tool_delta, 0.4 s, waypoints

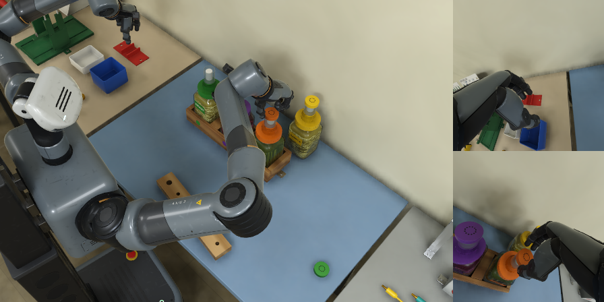R 139 955 845, 0 100 -1, 81 1 59, 45, tips 17 16 123, 26 77 125, 6 78 125, -13 40 63. L -293 956 1165, 1 100 0, -16 1 -99, 48, tips 17 -14 124, 26 -78 125, 6 -79 125, -13 -40 66. Base. Camera 1207, 1 81 59, 100 -1 0

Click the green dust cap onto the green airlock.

R464489478500500521507t500497500i500504500m500503500r500500503 L500500500500500500499t500500500i500500500m500500500r500500500 B500500500
